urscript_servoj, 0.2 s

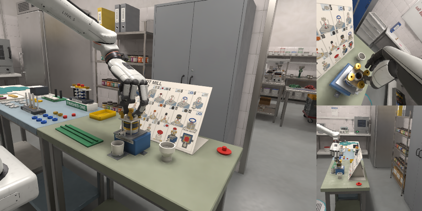R joints 5 0 115 -64 80 73, 498 -170 177, -8 -1 -100, 8 -100 0, 30, tips 21 41 176, 34 92 178, 8 92 178, -14 59 85, -31 56 77. Torso joints 514. Base. Camera 3 -631 371, 80 55 -25, 57 -82 5
servoj([0.0856, -0.0001, 2.0112, -1.1120, 1.4035, 1.2714])
rq_move(200)
set_thumb([0.021, 0.041, 0.176])
set_index([0.034, 0.092, 0.178])
set_middle([0.008, 0.092, 0.178])
set_ring([-0.014, 0.059, 0.085])
set_little([-0.031, 0.056, 0.077])
set_torso([0.514])
set_base([0.000, 0.000, 0.0000])

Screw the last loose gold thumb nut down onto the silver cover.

servoj([0.1000, -0.0604, 2.0654, -1.0839, 1.3107, 1.3287])
rq_move(196)
set_thumb([0.021, 0.039, 0.177])
set_index([0.034, 0.093, 0.178])
set_middle([0.008, 0.093, 0.178])
set_ring([-0.014, 0.058, 0.091])
set_little([-0.031, 0.056, 0.081])
set_base([0.000, 0.000, 0.0001])
